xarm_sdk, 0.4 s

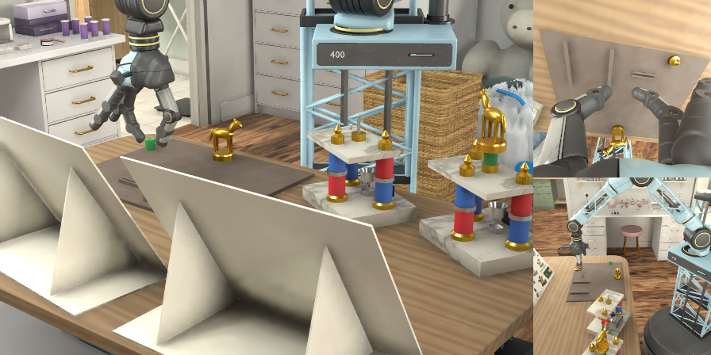R 647 -425 133, 0 0 -100, -45 -89 0, 33, tips 0 -29 176, 30 122 159, 0 27 178, -30 124 157. Camera 2351 1 659, -94 -10 -34, -10 99 -2
arm.set_servo_cartesian([647.0, -424.8, 132.8, 179.9, 0.1, -26.9])
arm.set_gripper_position(185)
arm.move_thumb(0.0, -29.5, 175.7)
arm.move_index(30.3, 122.2, 159.2)
arm.move_middle(0.0, 26.9, 177.8)
arm.move_ring(-30.3, 124.3, 156.7)

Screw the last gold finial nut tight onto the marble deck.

arm.set_servo_cartesian([626.6, -525.9, 111.5, 179.7, -0.2, -14.4])
arm.set_gripper_position(183)
arm.move_thumb(0.0, -29.6, 175.6)
arm.move_index(30.3, 125.8, 155.7)
arm.move_middle(0.0, 26.8, 177.8)
arm.move_ring(-30.3, 123.6, 157.3)
